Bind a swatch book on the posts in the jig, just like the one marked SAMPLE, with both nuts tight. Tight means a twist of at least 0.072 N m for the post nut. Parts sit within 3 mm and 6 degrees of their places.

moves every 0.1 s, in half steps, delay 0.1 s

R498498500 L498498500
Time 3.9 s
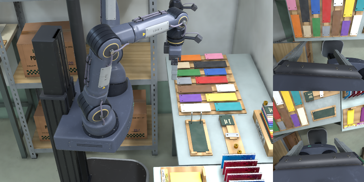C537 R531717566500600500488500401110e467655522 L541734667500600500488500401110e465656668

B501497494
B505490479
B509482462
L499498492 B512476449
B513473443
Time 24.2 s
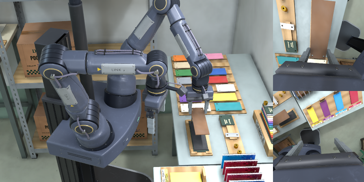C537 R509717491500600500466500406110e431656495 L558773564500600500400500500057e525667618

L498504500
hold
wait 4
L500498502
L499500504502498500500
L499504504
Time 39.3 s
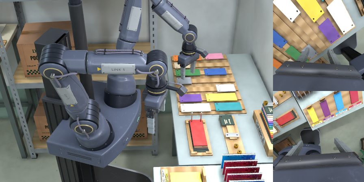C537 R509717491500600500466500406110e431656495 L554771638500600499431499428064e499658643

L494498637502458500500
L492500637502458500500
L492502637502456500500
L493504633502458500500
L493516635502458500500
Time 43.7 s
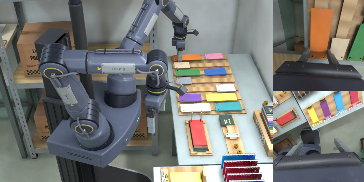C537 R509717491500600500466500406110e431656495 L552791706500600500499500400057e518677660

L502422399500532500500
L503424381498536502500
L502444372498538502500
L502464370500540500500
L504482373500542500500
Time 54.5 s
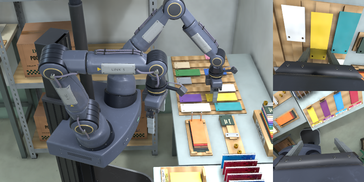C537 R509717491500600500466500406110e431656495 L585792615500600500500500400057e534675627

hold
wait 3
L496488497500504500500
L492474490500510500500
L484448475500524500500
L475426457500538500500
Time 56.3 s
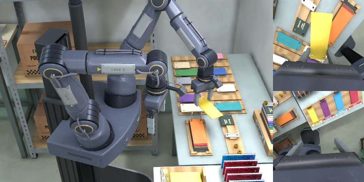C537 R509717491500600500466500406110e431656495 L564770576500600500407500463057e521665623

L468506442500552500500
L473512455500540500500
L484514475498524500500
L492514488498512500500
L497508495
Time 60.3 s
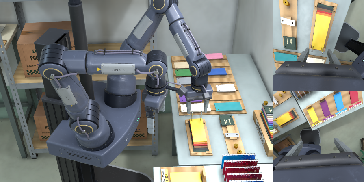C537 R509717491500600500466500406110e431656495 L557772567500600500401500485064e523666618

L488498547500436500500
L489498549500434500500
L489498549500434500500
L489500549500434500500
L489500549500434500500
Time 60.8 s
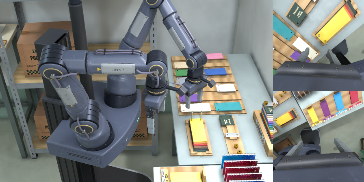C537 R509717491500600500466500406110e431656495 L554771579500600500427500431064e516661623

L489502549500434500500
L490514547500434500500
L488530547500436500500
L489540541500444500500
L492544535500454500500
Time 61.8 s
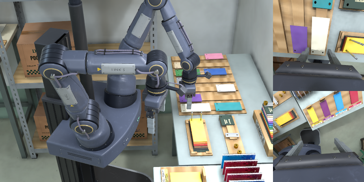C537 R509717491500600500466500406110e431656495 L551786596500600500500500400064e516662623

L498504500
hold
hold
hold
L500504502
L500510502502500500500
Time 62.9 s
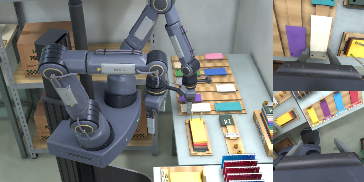C537 R509717491500600500466500406110e431656495 L551792596500600501500501400064e522665619

hold
L498498500500500500483
hold
hold
hold
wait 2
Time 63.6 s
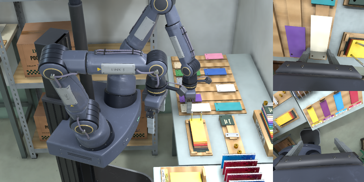C537 R509717491500600500466500406110e431656495 L551792596500600501500501400057e522665619

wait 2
L498488500500502500500
L499474496500508500500
L503450484498524500500
L505428472500538500500
L505420462500552500500
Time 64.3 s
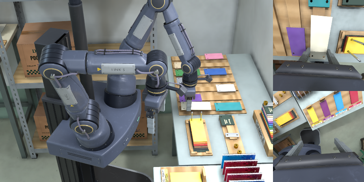C537 R509717491500600500466500406110e431656495 L552787595500600500491500400057e518663622

L506428456500560500500
L508446455500564500500
L508470455500562500500
L508488455500562500500
L506496456500564500500
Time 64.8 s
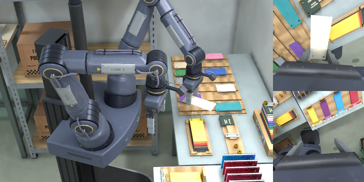C537 R509717491500600500466500406110e431656495 L554770583500600500440500420057e513660625

L506500454498564500500
L508500455498564500500
L508500457500562500500
L507502459500560500500
L504508464498550500500
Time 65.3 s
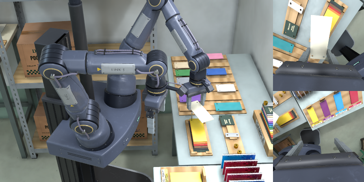C537 R509717491500600500466500406110e431656495 L556770570500600500405500468057e520663620

L503512472498540500500
L503512484500524498500
L501512492500512498500
L498508498498504500500
L498504502
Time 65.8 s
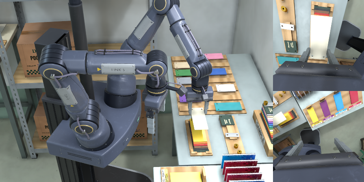C537 R509717491500600500466500406110e431656495 L558773564500600500400500500057e525667617

L498502502500500500500
hold
hold
hold
L500500502
L500502502500502500500
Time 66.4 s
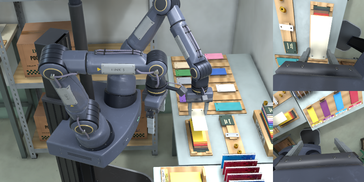C537 R509717491500600500466500406110e431656495 L557774564500600500400500500057e525667617

L498506502
L498508502500500500500
hold
hold
hold
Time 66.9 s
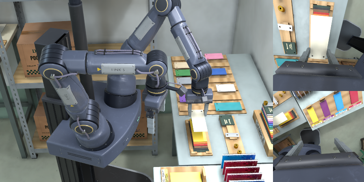C537 R509717491500600500466500406110e431656495 L557776564500600500400500501057e526668616

L498504500
L498514500
L500528502
L500538502
L498542500
L498538500
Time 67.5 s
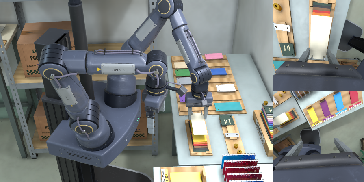C537 R509717491500600500466500406110e431656495 L558782564500600500400500501057e529670614

L498526502
L498512502500500500510
L498504502500500500507
hold
hold
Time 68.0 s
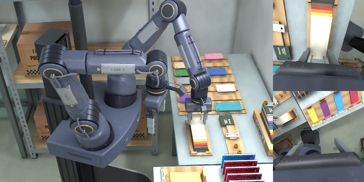C537 R509717491500600500466500406110e431656495 L557788564500600500400500501059e532672611

hold
hold
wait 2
L500488500
L500474500
L498450502
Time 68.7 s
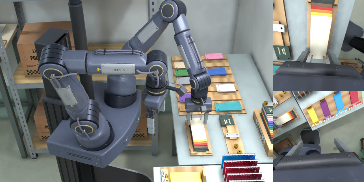C537 R509717491500600500466500406110e431656495 L557787564500600500400500501064e531672612

L498434502
L499436508500498500500
L499450518500492500500
L496472548500480500500
L494490582500466500500
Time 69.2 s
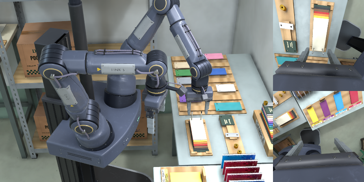C537 R509717491500600500466500406110e431656495 L557774565500600500400500500064e524666618

L493498608500454500500
L492498627500446500500
L491498632500444500500
L491498632500444500500
L491500632502444500500
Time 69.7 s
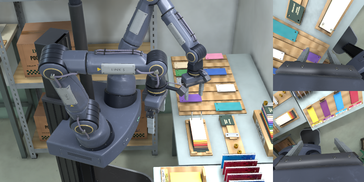C537 R509717491500600500466500406110e431656495 L556771594500600500410500457064e511661633

L489500630502446500500
L489498630502446500500
L491498630500444500500
L493502633500442500500
L491506630502444500500
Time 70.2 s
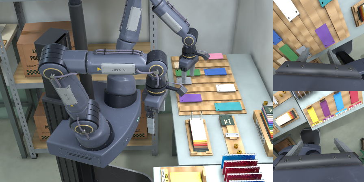C537 R509717491500600500466500406110e431656495 L554771630500600500444500417064e499658642

L491520630502446500500
L491532622502450500500
L492540604502456500500
L494542580500466500500
L498538548500480500500
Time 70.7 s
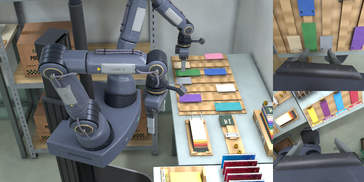C537 R509717491500600500466500406110e431656495 L552778663499600500490500401064e503661646

L498532522502490498500
L497522506
L498514500
L498508500
hold
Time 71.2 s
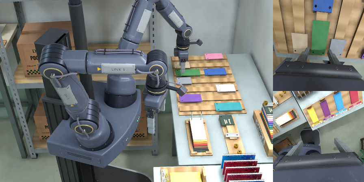C537 R509717491500600500466500406110e431656495 L551786670500600500500500400064e510665648

L498500500
hold
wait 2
L498504498
L498510498
L498518500498502500500
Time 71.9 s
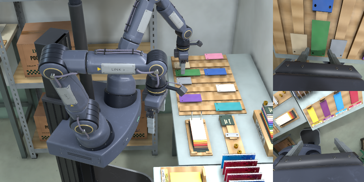C537 R509717491500600500466500406110e431656495 L552788670500600500500500400064e511665648

L498524500
L498520500500500500500
L498510500
hold
hold
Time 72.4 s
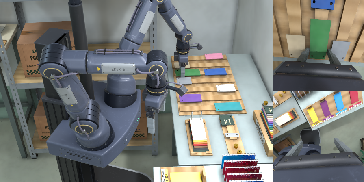C537 R509717491500600500466500406110e431656495 L552792670500600500499500400064e514668650

L498498500500500500483
hold
hold
hold
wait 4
L499488494500502500500
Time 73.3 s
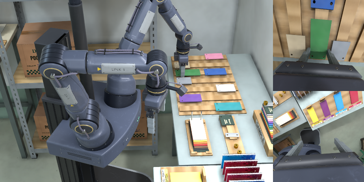C537 R509717491500600500466500406110e431656495 L552792670500600500499500400057e514668650

L499474484500508500500
L500450453500520500500
L502428421500532500500
L503420393500544500500
L504424375500554500500
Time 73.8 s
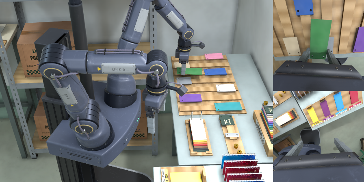C537 R509717491500600500466500406110e431656495 L552780657500600500481500402057e506662646

L504448371500556500500
L507468369498556502500
L507486369498554502500
L505496367498556500500
L505500367500556500500
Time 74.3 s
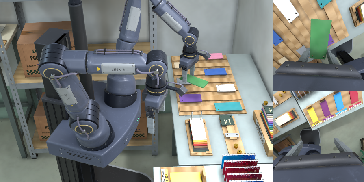C537 R509717491500600500466500406110e431656495 L554770622500600500434500425057e499658641

L506500371500554500500
L507500369498556500500
L505498369498556500500e558516459
L505500369498554500500e559520452
L505502377498550500500
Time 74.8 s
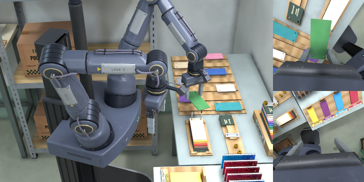C537 R509717491500600500466500406110e431656495 L556770586500600501405500468057e513661631

L504508395498544500500
R498498502 L504512421498534500500
L502514454498522500500
L500512480498510500500
L499508494
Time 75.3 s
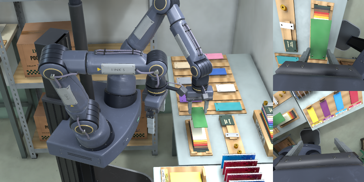C537 R509717491500600500466500406110e431656495 L557773565499600500400499499057e525667618

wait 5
L498500502
hold
hold
hold
L500502502500502498500
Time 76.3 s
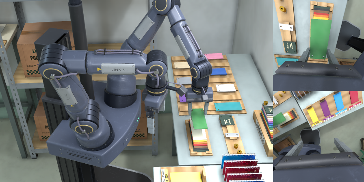C537 R509717491500600500466500406110e431656495 L557774564500600500400500500057e526667617

L500504502
L498504500500502500500
L498504500
hold
hold
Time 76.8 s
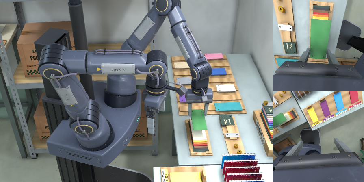C537 R509717491500600500466500406110e431656495 L557775564500600500400500501057e526668617

L498500502
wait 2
L500504500
L500512500
L500526502
L498536502
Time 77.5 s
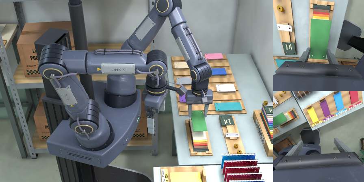C537 R509717491500600500466500406110e431656495 L558777564500600500400500501057e527668616

L498538502
L498534502
L498522502
L498512500500500498510
L498504500500500498507
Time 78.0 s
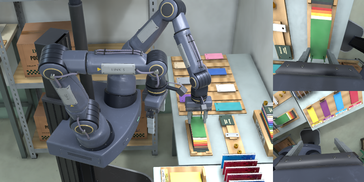C537 R509717491500600500466500406110e431656495 L557786564500600500400500501057e531672613

L498500502500500500500
L500498502
hold
hold
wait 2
L498486502
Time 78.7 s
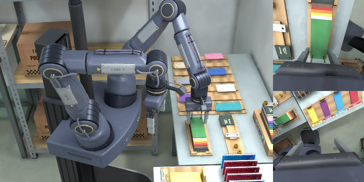C537 R509717491500600500466500406110e431656495 L557787564500600500400500501064e531672612

L498470502
L498448502
L500434502500498500500
L509442508500488500500
L519462518500474500500
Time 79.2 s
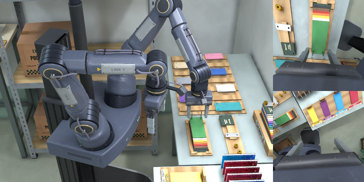C537 R509717491500600500466500406110e431656495 L557777564500600500400500501064e526668616

L533482532500458500500
L541494542500444500500
L549498547500434500500
L550500549500432500500
L548500549500434500500
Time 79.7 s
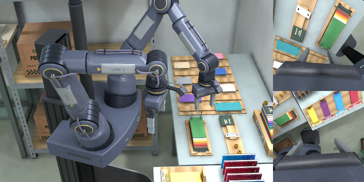C537 R509717491500600500466500406110e431656495 L567771573500600500409500459064e524666619

L549500547500434500500
L549498547500432500500
L550502549500432500500
L550514549500434500500
L549528547500436500500
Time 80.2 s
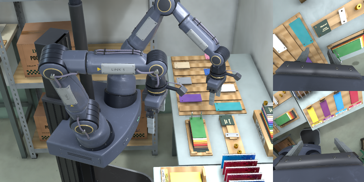C537 R509717491500600500466500406110e431656495 L581772586500600500451500413064e527668620

L542538540500444500500
L533542532500454498500
L521542522500470498500
L510536510500486498500
L501526504500496500500
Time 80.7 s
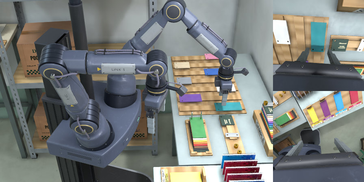C537 R509717491500600500466500406110e431656495 L592782595500600500497500400064e534675618

L498516502
L498508500
L498504500
hold
hold
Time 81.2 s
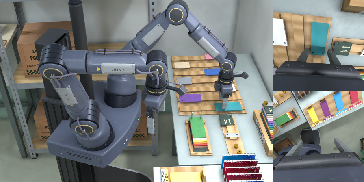C537 R509717491500600500466500406110e431656495 L592787596499600500499500400064e537677617

hold
L500504502
L502510502500498498500
L502518502
L500524502
L500518502
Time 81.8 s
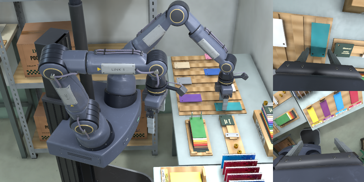C537 R509717491500600500466500406110e431656495 L592789596500600500500500400064e538678617

L498510500
hold
hold
L498498500500500500483
hold
